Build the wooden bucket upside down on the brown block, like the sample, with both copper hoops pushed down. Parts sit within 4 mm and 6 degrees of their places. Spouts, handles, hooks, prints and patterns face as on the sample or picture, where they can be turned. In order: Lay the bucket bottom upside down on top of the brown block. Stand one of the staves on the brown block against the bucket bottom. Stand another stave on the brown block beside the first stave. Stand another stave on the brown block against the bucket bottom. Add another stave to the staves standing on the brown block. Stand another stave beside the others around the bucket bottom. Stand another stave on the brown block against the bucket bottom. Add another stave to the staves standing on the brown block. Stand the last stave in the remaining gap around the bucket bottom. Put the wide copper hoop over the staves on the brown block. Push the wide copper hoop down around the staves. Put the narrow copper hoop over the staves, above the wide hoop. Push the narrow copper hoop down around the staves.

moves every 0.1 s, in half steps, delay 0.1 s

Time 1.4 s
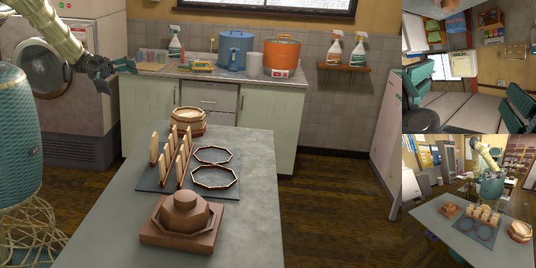C524 R442590555577507436561461569112e371512501

hold
R500494500
R500482500e500482500
R500466500e502464501
R499454502e500456500
R499448502e493456496
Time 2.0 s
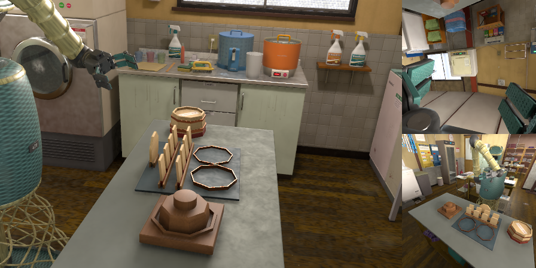C524 R442584555577507436561461569112e370507501

R500452500e495458497
R500460500e500460500
R502462501e502460501
R500466500e503460502
R498476499e508466505
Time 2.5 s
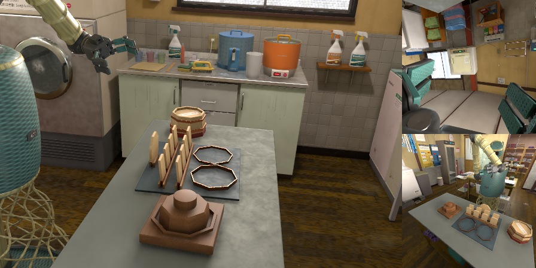C524 R442571555577507436561461569112e370494501

hold
hold
hold
hold
hold
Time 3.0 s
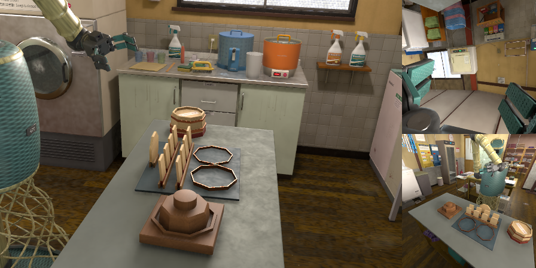C524 R441570555577507436561461569112e371492501

B500500502
B500500511
B500500527
R500500504 B500500543
R501500506 B500500555
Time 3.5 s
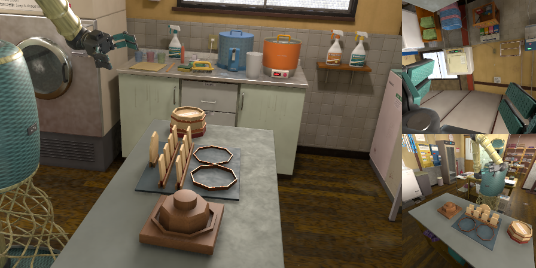C524 R442570562580507441557461572112e373492504

B500500563
R499498502 B500500567
B500500566
B500500560
R500500500 B500500551
